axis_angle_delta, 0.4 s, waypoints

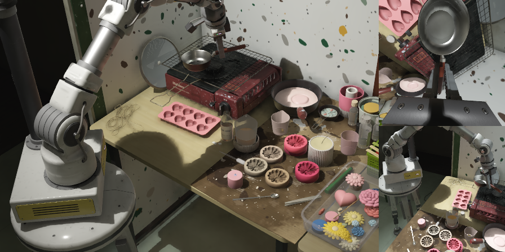R 464 495 191, 12 28 -95, -12 96 27, 12. Camera 328 -1160 1179, 1 79 -61, 100 -6 -7

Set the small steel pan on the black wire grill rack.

position: 4.8 6.9 -1.0; rotation: 0.10 -0.09 -0.99 16.0; gripper: 0.0
